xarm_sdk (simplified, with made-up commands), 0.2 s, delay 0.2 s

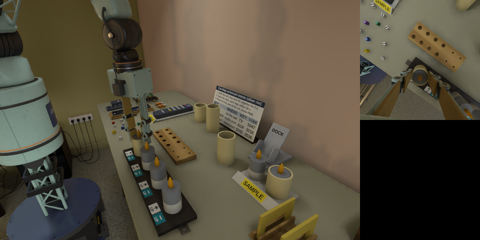R 454 -500 82, 0 0 -100, 47 -88 0, 56. Base. Camera 324 -1138 430, 38 82 -42, 89 -44 -6
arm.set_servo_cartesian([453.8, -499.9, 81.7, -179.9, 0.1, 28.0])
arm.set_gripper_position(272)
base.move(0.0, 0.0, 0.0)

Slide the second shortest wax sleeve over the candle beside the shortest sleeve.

arm.set_servo_cartesian([453.8, -499.8, 81.6, -180.0, 0.0, 28.0])
arm.set_gripper_position(336)
base.move(-0.1, 0.0, 0.0)
